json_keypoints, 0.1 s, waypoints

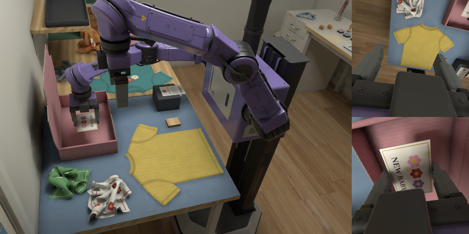R 641 -97 115, 0 0 -100, 100 -2 0, 74. L 546 187 441, 0 0 -100, 0 -100 0, 94. Base. Camera 630 826 896, -28 -71 -64, -95 31 7
{"right": {"points": [640.7, -96.9, 234.8, 594.2, -95.7, 114.7, 687.8, -97.6, 114.9]}, "left": {"points": [545.8, 186.7, 560.6, 545.9, 129.7, 440.6, 545.9, 243.7, 440.6]}, "base": [0.0, 0.0, 0.000]}

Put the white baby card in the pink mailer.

{"right": {"points": [641.9, -96.6, 200.2, 595.7, -95.7, 80.2, 688.2, -97.3, 80.2]}, "left": {"points": [546.6, 186.6, 560.2, 546.6, 129.6, 440.2, 546.6, 243.6, 440.1]}, "base": [0.2, 0.0, 0.000]}
